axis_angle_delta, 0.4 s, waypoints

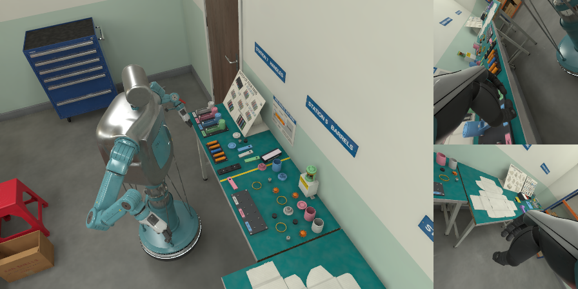R 287 -521 330, 1 0 -100, 91 -42 1, 38, tips 15 20 125, 21 73 125, 4 73 125. L 134 459 57, 19 17 -97, -68 73 -1, 6, tips 18 -32 107, 18 -62 108, 6 -44 74. Base. Camera 712 -1126 1536, -17 68 -71, 98 17 -7

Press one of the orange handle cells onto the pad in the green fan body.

right position: 0.1 0.1 0.0; gripper: 3.8; thumb: -0.1 -0.1 0.0; middle: 0.0 0.0 0.1
left position: 0.0 0.0 0.0; rotation: 0.26 -0.10 -0.96 0.7; gripper: 1.8; thumb: 0.0 1.2 1.2; index: -0.2 -1.4 1.4; middle: -0.1 -0.1 1.6
base: 0.0 0.0 0.0
